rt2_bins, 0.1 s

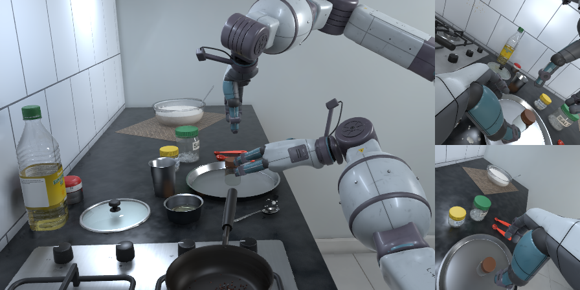R 751 -243 1084, 1 0 -100, -4 -100 0, 79, tips 21 8 153, 34 108 155, 9 108 155. L 700 -152 1004, 45 -77 -45, -86 -50 0, 79, tips 21 -8 153, 30 -108 155, 6 -108 155. Camera 811 789 1358, -1 -95 -31, -100 2 -2

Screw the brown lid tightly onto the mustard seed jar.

0 128 128 129 128 128 128 84 128 128 128 128 128 128 128 128 128 128 128 128 128 128 128 84 128 128 128 128 128 128 128 128 128
